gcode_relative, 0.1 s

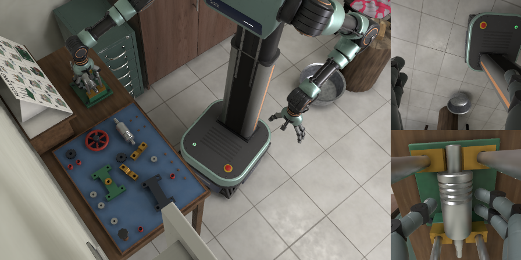R 431 -497 867, 0 1 -100, 97 -25 0, 49, tips 0 -34 146, 12 33 147, -12 33 147. L 92 309 874, 0 0 -100, 0 -100 0, 126, tips 0 75 145, 12 -74 147, -12 -74 147. Base. Camera 996 494 2446, -37 -27 -89, -62 79 2

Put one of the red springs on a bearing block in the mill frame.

T1 G91 G1 X0.4 Y-0.1 Z15.7 A0.0 B0.0 C0.0 S50.0
